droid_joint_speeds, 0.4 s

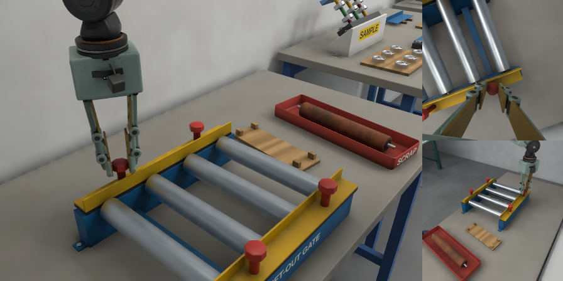R joints -38 61 56 0 63 -114, 845 627 148, 0 0 -100, 48 88 0, 33. Torso joints 151. Base. Camera 224 1004 611, 59 -62 -51, -73 -69 -1

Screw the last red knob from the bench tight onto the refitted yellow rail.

[0.00, 0.00, -0.01, 0.00, 0.01, 1.55, 1.00, 0.000, 0.000, 0.000, 0.000]
